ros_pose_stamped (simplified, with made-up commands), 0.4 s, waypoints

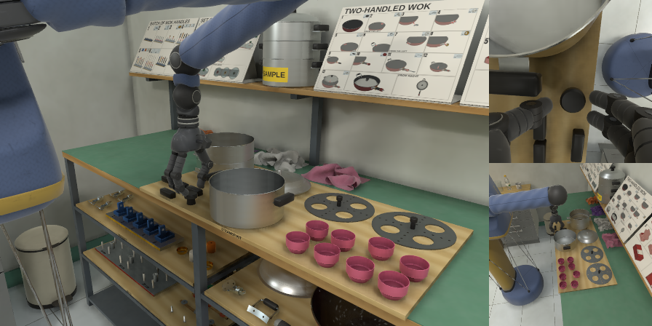R 577 33 70, -1 0 -100, -100 -1 1, 48, tips 0 -36 176, 15 35 178, -15 34 178. Camera -44 -806 473, 68 67 -31, 70 -71 0
pose: {position: {x: 0.5770, y: 0.0335, z: 0.0700}, orientation: {x: 0.711, y: -0.703, z: -0.001, w: 0.003}}
gripper: {position: 0.0479}
thumb: {thumb_x: 0.0000, thumb_y: -0.0359, thumb_z: 0.1765}
index: {index_x: 0.0152, index_y: 0.0347, index_z: 0.1779}
middle: {middle_x: -0.0152, middle_y: 0.0344, middle_z: 0.1779}

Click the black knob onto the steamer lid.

pose: {position: {x: 0.5774, y: 0.0327, z: 0.0472}, orientation: {x: 0.711, y: -0.703, z: 0.000, w: 0.002}}
gripper: {position: 0.0257}
thumb: {thumb_x: 0.0000, thumb_y: -0.0264, thumb_z: 0.1765}
index: {index_x: 0.0152, index_y: 0.0258, index_z: 0.1779}
middle: {middle_x: -0.0152, middle_y: 0.0256, middle_z: 0.1779}
